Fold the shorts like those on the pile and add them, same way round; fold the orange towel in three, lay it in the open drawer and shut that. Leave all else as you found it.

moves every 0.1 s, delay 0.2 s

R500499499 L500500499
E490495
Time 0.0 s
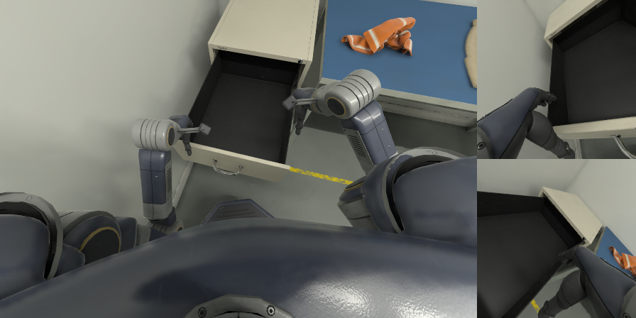C567 R547608336500600500488500599096t515488623i521606624m504606625r487607622l472604602e602604274 L456624324500600500512500401096t515512623i521394624m504394625r487393622l472396602e446627244 E493567

E467481
E434463
E402445
E380433
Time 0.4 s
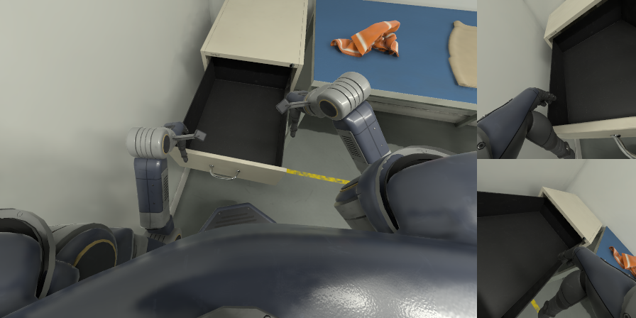C565 R540609338500600500481500598096t515488623i521606624m504606625r487607622l472604602e599604281 L450625319500600500519500402096t515512623i521394624m504394625r487393622l472396602e446628239 E489565

E373429
E383434
L500499499 E409448
E444468
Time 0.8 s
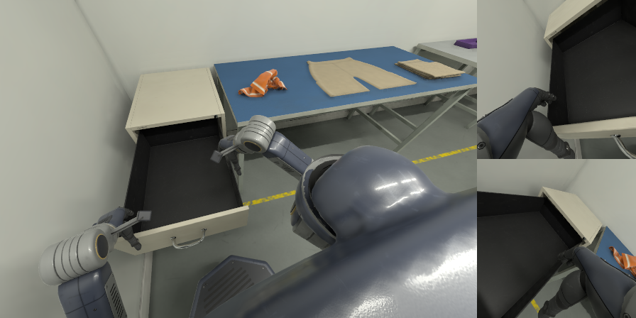C549 R485614339500600500436500577096t515488623i521606624m504606625r487607622l472604602e565610317 L415630279500600500564500423096t515512623i521394624m504394625r487393622l472396602e450633207 E460548

hold
hold
hold
hold
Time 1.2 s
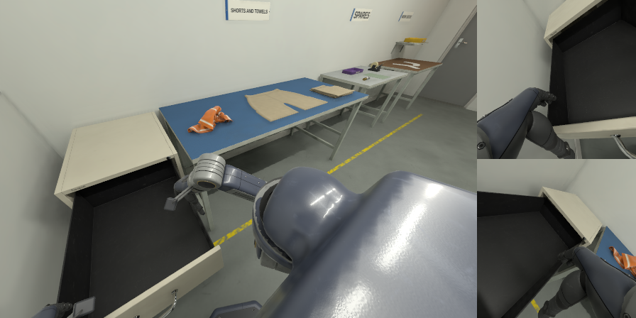C540 R458617330500600500419500558096t515488623i521606624m504606625r487607622l472604602e541613328 L406633254500600500581500442096t515512623i521394624m504394625r487393622l472396602e457636194 E446540

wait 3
R500497499 L500497499
R500493499e500493500 L500493499e500493500
R500488499e501488499 L500488499e501487499
R501484499e501484498 L501484499e502483499
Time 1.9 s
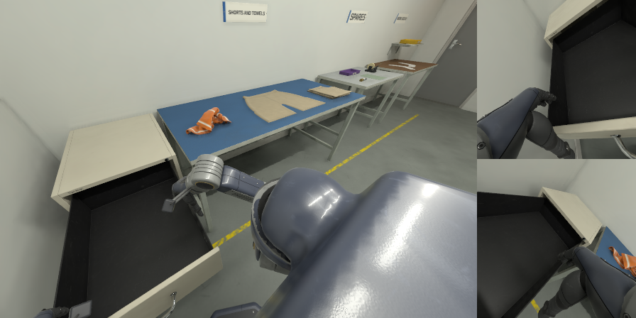C540 R458617329500600500418500558096t515488623i521606624m504606625r487607622l472604602e540613329 L405632254500600500582500442096t515512623i521394624m504394625r487393622l472396602e457636194 E446540

R501480499e500481500 L501480499e500481500
R500475499e498477503 L500476499e497479502
R500473499e497476504 L500474499e496479503
R500475499e498477503 L500476499e497479503
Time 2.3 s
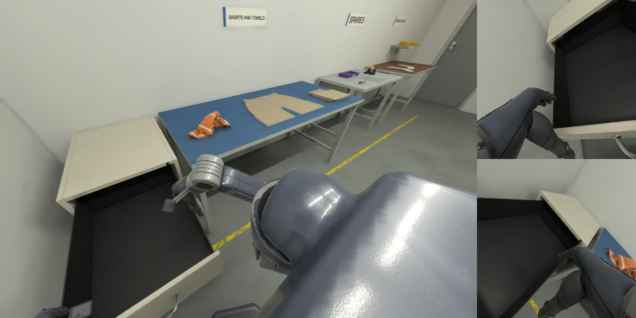C540 R458617329500600500418500558096t515488623i521606624m504606625r487607622l472604602e540614329 L405632254500600500582500442096t515512623i521394624m504394625r487393622l472396602e457637193 E446540

R500478498e499479501 L501478499e499479501
R500479499e500480500 L501479499e500479500
R501479499e500480499 L500479499e500479500
R501478499e500479500 L500479499e499479500
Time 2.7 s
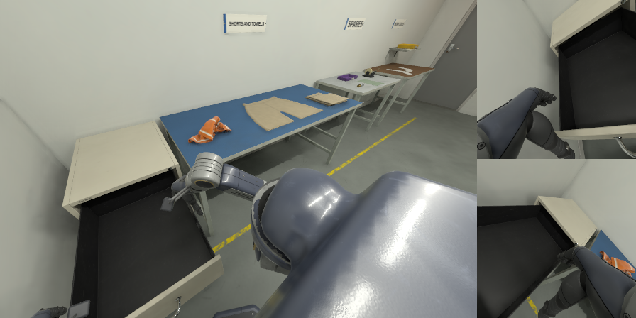C540 R458615329500600500418500558096t515488623i521606624m504606625r487607622l472604602e539613330 L406631254500600500582500442096t515512623i521394624m504394625r487393622l472396602e456637194 E446540

R500479499e500480500 L500480499e500479500
R500479499e500479500 L500479499e500480500
R500480499e500480499 L501479499e500479500
R501479499e500479500 L501479499e500479500
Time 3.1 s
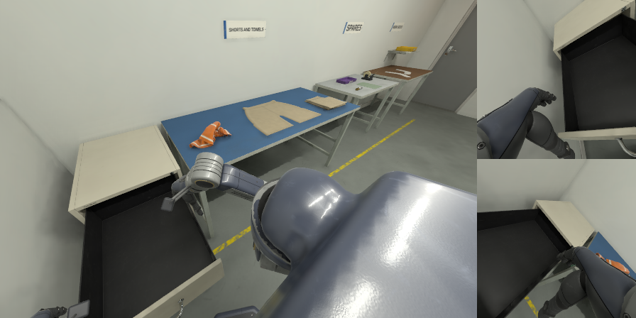C540 R458615329500600500418500558096t515488623i521606624m504606625r487607622l472604602e539612330 L405631254500600500582500442096t515512623i521394624m504394625r487393622l472396602e456636194 E446540

R501479499e500480500 L501480499e501480500
R500479499e500480500 L500479499e500480501
R500478499e499479501 L500478499e499479501
R500478499e500479501 L500478499e499479500
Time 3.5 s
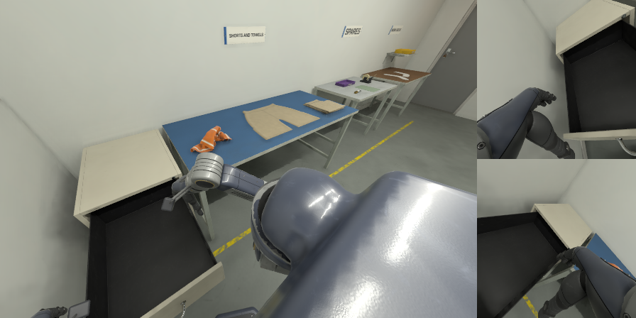C540 R458615329500600500418500558096t515488623i521606624m504606625r487607622l472604602e539613330 L406631254500600500582500442096t515512623i521394624m504394625r487393622l472396602e456637194 E446540

R501479498e500479500 L500479499e500479500
R501480498e501480499 L500480499e501479499
R501479499e500480499 L501480499e501479499
R500479499e500479500 L501480499e500479499
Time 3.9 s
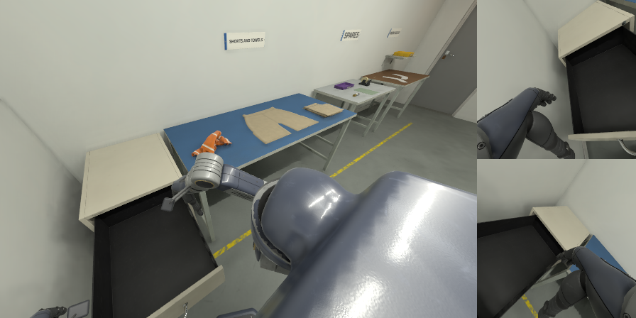C540 R458615329500600500418500558096t515488623i521606624m504606625r487607622l472604602e539613330 L405631254500600500582500442096t515512623i521394624m504394625r487393622l472396602e456637194 E446540

R500479499e500479500 L501479499e500479500
R500478499e499479501 L500478499e500479501
R501479499e500480500 L500479499e500479500
R501483499e502482497 L500483499e503480497
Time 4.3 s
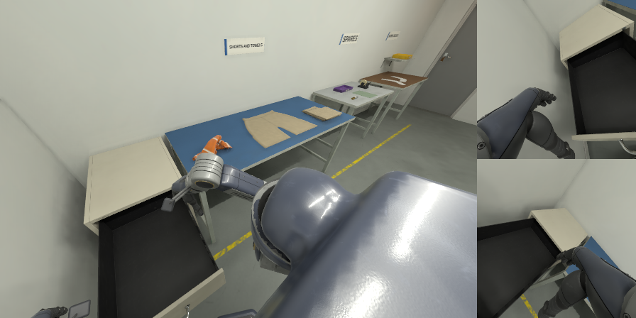C540 R458616329500600500418500558096t515488623i521606624m504606625r487607622l472604602e540612330 L406632254500600500582500442096t515512623i521394624m504394625r487393622l472396602e456636194 E446540

R500487498e503485496 L501488498e505482496
R500492498e501491498 L501492498e503489497
R501496499
hold
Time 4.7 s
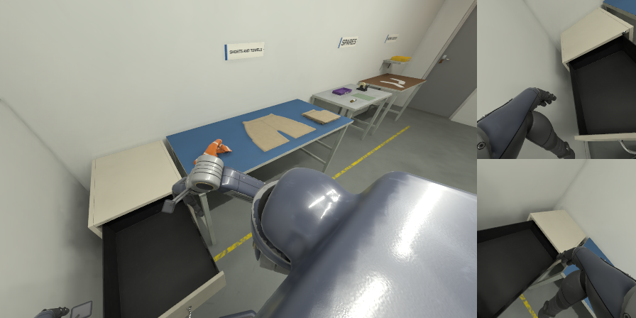C540 R458617329500600500418500558096t515488623i521606624m504606625r487607622l472604602e540613328 L406633254500600500582500442096t515512623i521394624m504394625r487393622l472396602e458637193 E446540

hold
hold
hold
hold
